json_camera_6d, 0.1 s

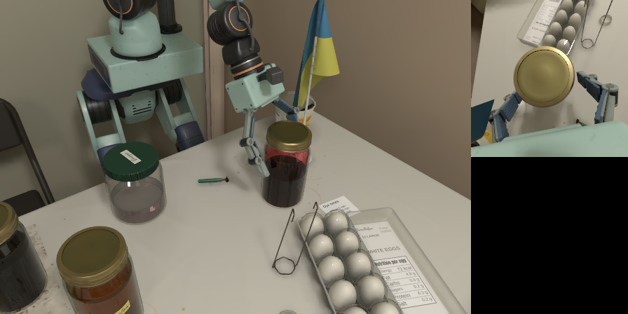R 98 1 771, 39 89 25, -66 46 -60, 124. Camera 569, 2 -79 -61
{"arm": {"position": [0.098, 0.001, 0.771], "rotation": [0.643, -0.071, -0.763, -0.659, 0.455, -0.598], "gripper": 0.124}}

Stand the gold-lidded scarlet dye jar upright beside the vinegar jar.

{"arm": {"position": [0.106, 0.017, 0.775], "rotation": [0.641, -0.076, -0.764, -0.659, 0.455, -0.599], "gripper": 0.124}}
